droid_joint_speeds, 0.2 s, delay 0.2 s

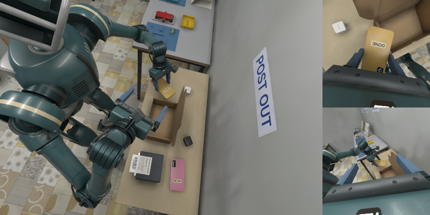R joints 51 30 -5 125 -84 86 0, 386 -95 399, 25 92 -30, 96 -27 -5, 110. L joints 44 43 -39 126 -118 101 21, 421 163 129, 28 -21 -94, -62 -79 -1, 69. Torso joints 363. Base. Camera 419 -342 862, 3 45 -89, 97 20 13

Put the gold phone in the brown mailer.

[-0.01, 0.00, 0.00, 0.00, 0.00, 0.00, 0.00, 0.00, 0.25, -0.37, -0.21, -0.29, 0.14, 0.01, -0.51, 0.45, 0.001, 0.000, 0.000, 0.00]
